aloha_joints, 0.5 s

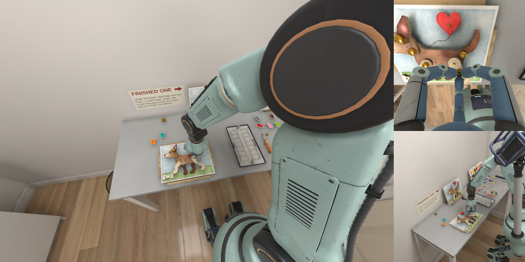R joints -22 13 127 -8 31 150, 323 138 75, 0 -1 -100, -52 -86 1, 9, tips 0 -13 133, 11 6 133, -11 6 133. Torso joints 228. Base. Camera 46 196 665, 57 -12 -81, -21 -98 0
[-0.385, 0.227, 2.220, -0.137, 0.548, 2.610, 0.06, 0.000, -0.013, 0.133, 0.011, 0.006, 0.133, -0.011, 0.006, 0.133, 0.228, 0.000, 0.000, 0.000]

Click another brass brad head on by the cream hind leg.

[-0.400, 0.248, 2.208, -0.129, 0.536, 2.619, 0.00, 0.000, -0.011, 0.131, 0.008, 0.005, 0.131, -0.008, 0.004, 0.131, 0.228, 0.000, 0.000, 0.000]
